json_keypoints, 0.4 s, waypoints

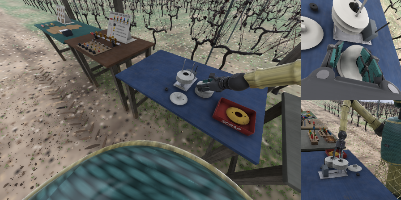R 756 -95 90, 52 50 -69, 81 -53 23, 53. Base. Camera 121 30 557, 60 26 -76, 40 -92 0
{"arm": {"points": [693.2, -155.2, 172.3, 726.6, -75.7, 81.2, 785.8, -114.5, 98.1]}, "base": [0.0, 0.0, 0.000]}

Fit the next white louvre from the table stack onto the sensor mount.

{"arm": {"points": [693.3, -155.1, 172.5, 733.2, -79.9, 83.2, 779.3, -110.2, 96.4]}, "base": [0.1, 0.0, -0.001]}
